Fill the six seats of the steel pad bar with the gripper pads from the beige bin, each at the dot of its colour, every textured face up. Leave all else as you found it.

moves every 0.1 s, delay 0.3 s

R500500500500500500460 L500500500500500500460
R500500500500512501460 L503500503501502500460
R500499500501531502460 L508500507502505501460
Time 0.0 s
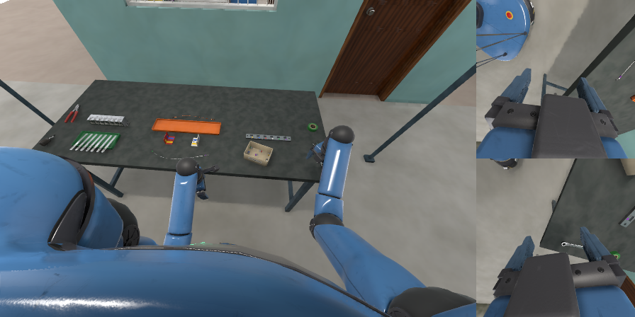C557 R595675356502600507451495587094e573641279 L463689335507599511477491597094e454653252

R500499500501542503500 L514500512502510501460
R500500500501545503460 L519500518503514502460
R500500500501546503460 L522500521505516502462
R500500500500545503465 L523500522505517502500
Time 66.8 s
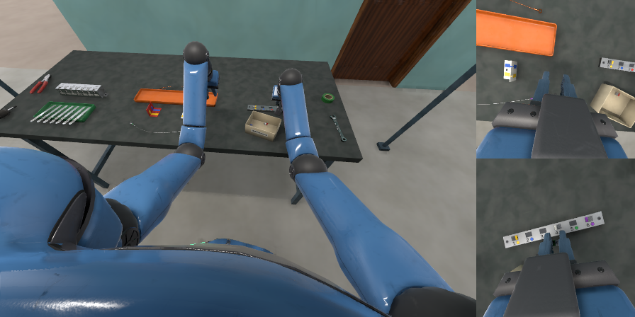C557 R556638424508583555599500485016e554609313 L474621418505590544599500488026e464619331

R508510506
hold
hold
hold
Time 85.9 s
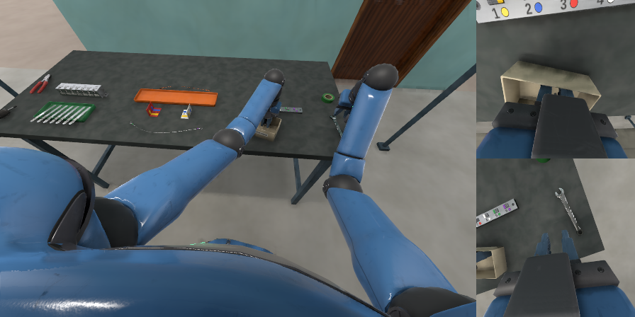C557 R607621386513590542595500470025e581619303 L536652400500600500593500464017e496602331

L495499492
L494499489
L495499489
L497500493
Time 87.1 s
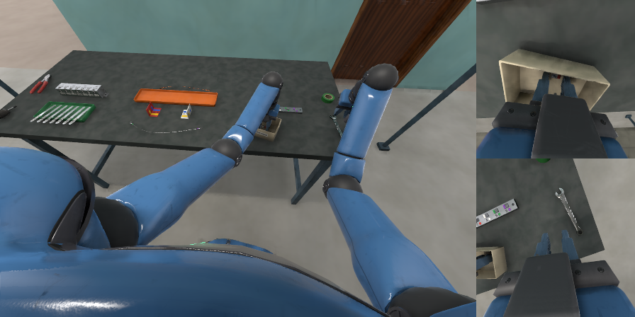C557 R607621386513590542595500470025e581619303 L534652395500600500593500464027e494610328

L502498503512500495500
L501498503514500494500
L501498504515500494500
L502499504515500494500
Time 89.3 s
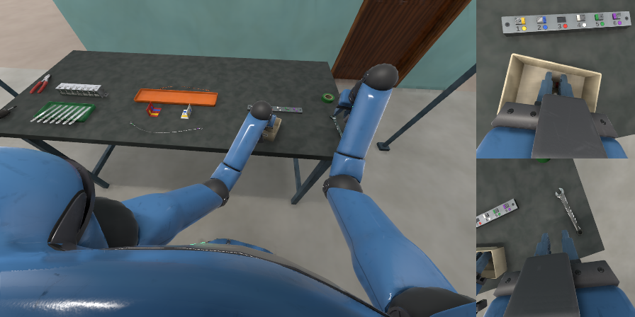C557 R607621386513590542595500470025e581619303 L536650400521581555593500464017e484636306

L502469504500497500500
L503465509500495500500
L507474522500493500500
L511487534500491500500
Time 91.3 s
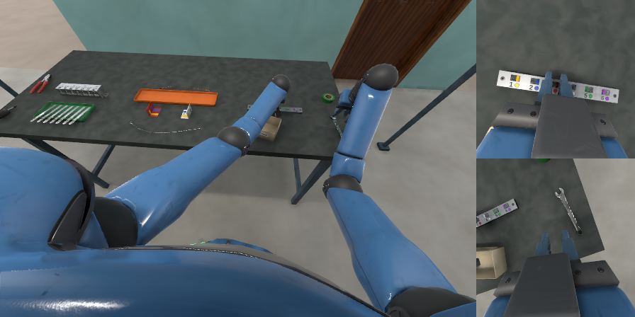C557 R607621386513590542595500470025e581619303 L546646433505581558600500492017e500599331

hold
L500500500
L500501501501500500500
L500501501503500500500
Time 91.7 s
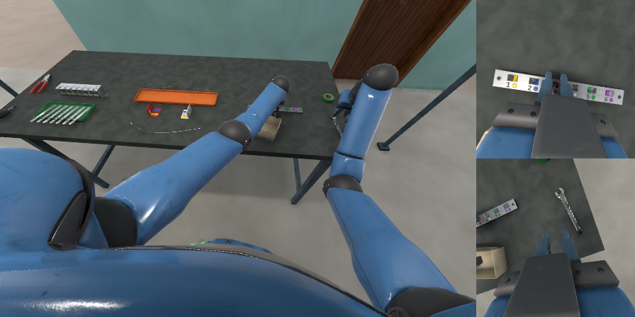C557 R607621386513590542595500470025e581619303 L546649433504583556600500492017e501595333

L500501500503500500500
R500500501
hold
hold
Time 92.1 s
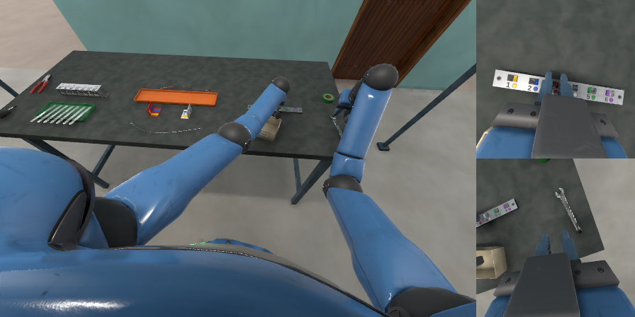C557 R607621386513590542595500470025e581619303 L546649433504582558600500492017e500596332

L500502500501500500510
L500502500501500500509
hold
hold
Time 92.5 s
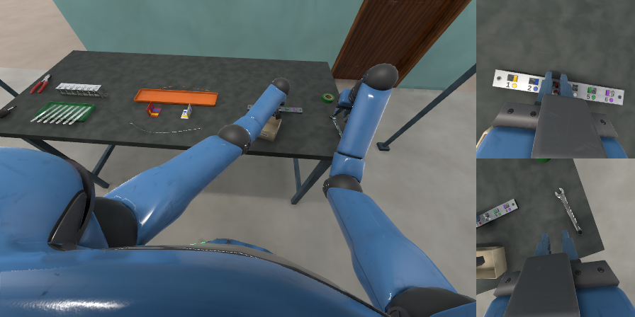C557 R607621386513590542595500470025e581619303 L546649433504581558600500492017e500598332

L500501500
L500499500
L500495500
L500486499499500500500
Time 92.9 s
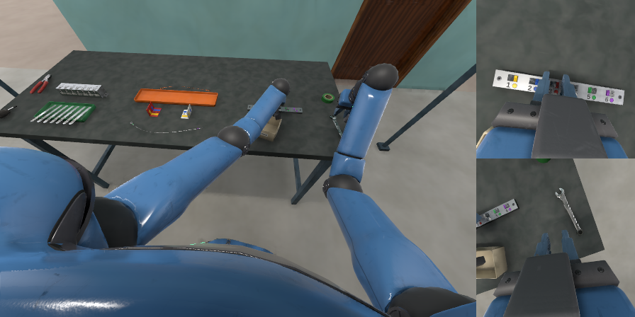C557 R607621386513590542595500470025e581619303 L546649433505581559600500492026e500599331

L500478498498500500534
L501471495496500500500
L502466491492500500500
L503463487489500500500
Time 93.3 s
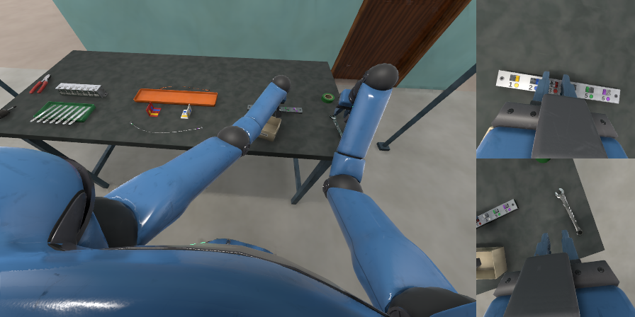C557 R607621386513590542595500470025e581619303 L546643432505582558600500492026e500598331

L503461485487500501500
L503466487488500501500
L502475490492500500500
L500486494495500500500
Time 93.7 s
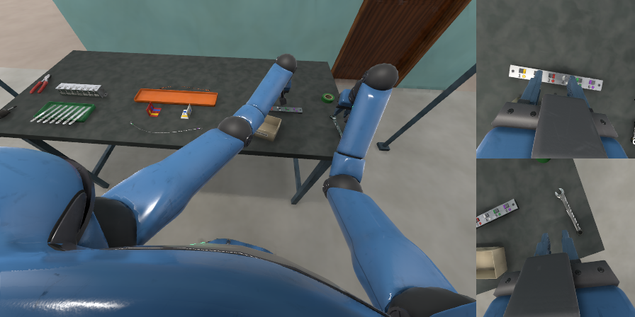C557 R607621386513590542595500470025e581619303 L547630428505588547600499492058e501592333

L500494498
hold
hold
hold
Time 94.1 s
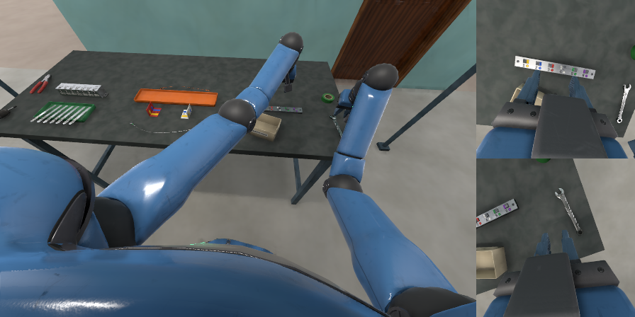C557 R607621386513590542595500470025e581619303 L548620425504593537600499492060e503580336

hold
hold
hold
hold
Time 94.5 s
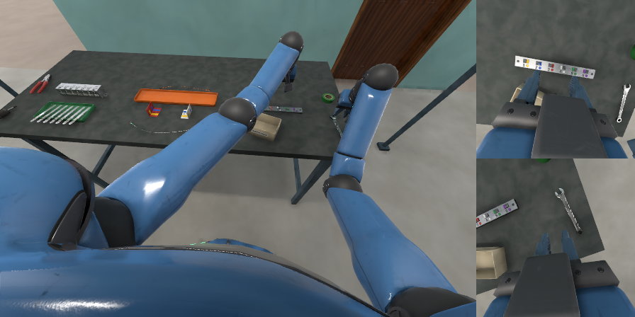C557 R607621386513590542595500470025e581619303 L548620425504593537600499492060e503579336

hold
hold
hold
hold
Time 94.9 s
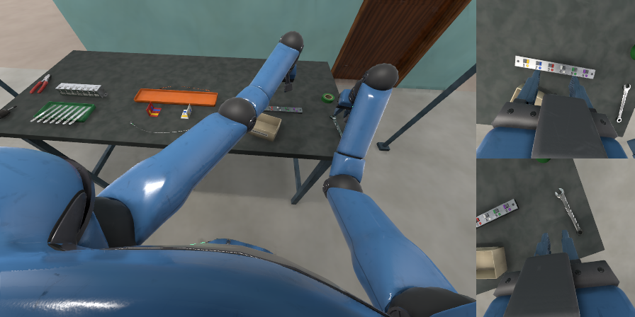C557 R607621386513590542595500470025e581619303 L548620425504593537600499492060e503579336

done
